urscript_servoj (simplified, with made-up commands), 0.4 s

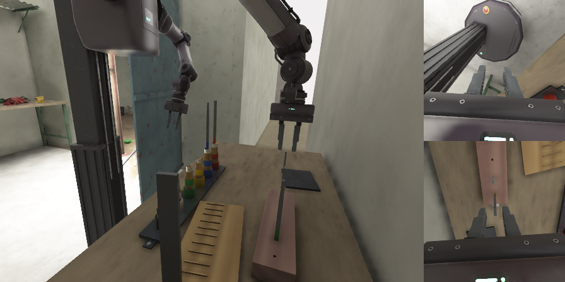R joints 89 16 -128 59 -62 15 -115, 577 -196 200, -3 -10 -99, -96 29 0, 26. L joints 59 78 -121 131 -40 -24 -137, 144 219 156, -19 -23 -95, 97 10 -21, 30. Torso joints 924. Base. Camera 389 -784 379, -5 96 -28, 100 5 2
right: servoj([1.5549, 0.2742, -2.2274, 1.0380, -1.0738, 0.2567, -2.0140])
right: rq_move(194)
left: servoj([1.0355, 1.3546, -2.1139, 2.2808, -0.6997, -0.4103, -2.3924])
left: rq_move(186)
set_torso([0.924])
set_base([0.000, 0.000, 0.0000])

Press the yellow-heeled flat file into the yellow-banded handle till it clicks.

right: servoj([1.4663, 0.2549, -2.1762, 0.9479, -1.0770, 0.2110, -2.0670])
left: servoj([1.0295, 1.3466, -2.1168, 2.2708, -0.6891, -0.4105, -2.3972])
set_torso([0.927])
set_base([0.000, 0.000, 0.0001])
